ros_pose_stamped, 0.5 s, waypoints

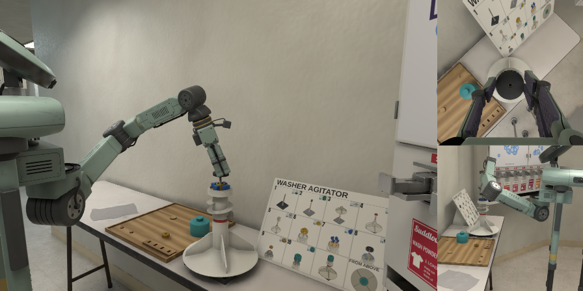R 667 -202 1084, 29 -23 -93, -62 -79 0, 51. Base. Camera 7 -867 1305, 69 71 -16, 72 -70 0
pose: {position: {x: 0.6675, y: -0.2025, z: 1.0843}, orientation: {x: 0.928, y: -0.321, z: 0.180, w: 0.062}}
gripper: {position: 0.0511}
base: {forward: 0.0000, left: 0.0000, turn_left: 0.000}

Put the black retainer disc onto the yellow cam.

pose: {position: {x: 0.6665, y: -0.2017, z: 1.0785}, orientation: {x: 0.928, y: -0.321, z: 0.180, w: 0.061}}
gripper: {position: 0.0456}
base: {forward: 0.0001, left: 0.0000, turn_left: 0.000}
